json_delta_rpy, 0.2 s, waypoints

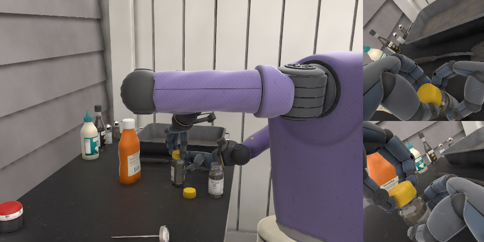R 519 259 46, 0 94 -34, 100 0 1, 35, tips 17 13 105, 26 63 107, 7 63 107. L 520 267 103, 0 1 -100, -100 3 0, 30, tips 17 -14 106, 26 -59 107, 7 -59 107. Camera -365 842 488, 80 -54 -26, -55 -83 1

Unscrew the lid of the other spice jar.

{"right": {"position": {"x": -0.2, "y": 0.0, "z": -3.5}, "rotation": {"roll": -0.3, "pitch": 0.1, "yaw": -0.1}, "grip": 0.24, "thumb": {"thumb_x": 4.9, "thumb_y": 37.0, "thumb_z": -13.0}, "index": {"index_x": 0.0, "index_y": -28.0, "index_z": -12.0}, "middle": {"middle_x": 0.0, "middle_y": -17.0, "middle_z": -6.0}}, "left": {"position": {"x": 0.9, "y": 1.3, "z": 1.3}, "rotation": {"roll": 0.4, "pitch": 0.3, "yaw": 22.3}, "grip": 0.18, "thumb": {"thumb_x": 7.1, "thumb_y": -39.1, "thumb_z": -14.1}, "index": {"index_x": 0.0, "index_y": 25.9, "index_z": -12.5}, "middle": {"middle_x": 0.0, "middle_y": 15.8, "middle_z": -5.4}}}
